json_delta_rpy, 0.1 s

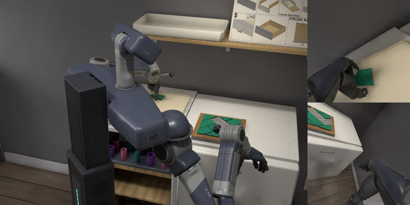R 382 -270 947, 0 0 -100, 100 0 0, 96, tips 15 -12 123, 21 106 124, 4 106 125, -13 107 122, -28 104 102. L 533 573 870, 0 0 -100, -61 -79 0, 40, tips 15 -9 125, 15 -84 125, 6 -44 74, -10 -40 66, -22 -39 59. Base. Camera -509 -1020 1808, 48 75 -46, 84 -54 1

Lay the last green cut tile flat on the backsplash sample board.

{"left": {"grip": 0.41, "thumb": {"thumb_x": 0.0, "thumb_y": -1.8, "thumb_z": 0.0}, "index": {"index_x": 0.0, "index_y": 2.1, "index_z": 0.0}}}
